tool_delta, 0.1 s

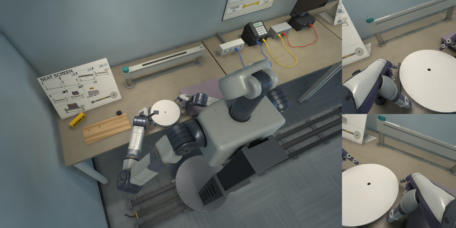R 63 1141 702, -34 93 -14, -39 0 92, 72, tips 15 -12 123, 15 105 124, 6 43 74, -10 40 66, -22 39 59. L -123 1143 622, 35 93 15, 40 0 -92, 72, tips 15 12 123, 15 -105 124, 6 -44 74, -10 -41 66, -21 -39 60. Base. Camera 1962, 1 87 49, 100 -1 0

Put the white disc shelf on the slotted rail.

R505500515500500500499t500500501i500500500m500500500r500501500l500500500 L506500514500500500499t500500500i500501501m500500500r500500500l500500499 B500500500
